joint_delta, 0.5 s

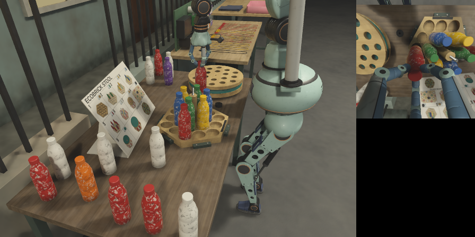R joints -28 7 126 -5 42 -29, 316 169 277, 0 -1 -100, 49 87 -1, 24, tips 0 -20 146, 15 10 146, -18 10 146. Torso joints 298. Base. Camera 4 1317 724, 30 -79 -54, -94 -33 -4

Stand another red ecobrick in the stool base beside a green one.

R507597536484363514485t500515493i480490489m520489489
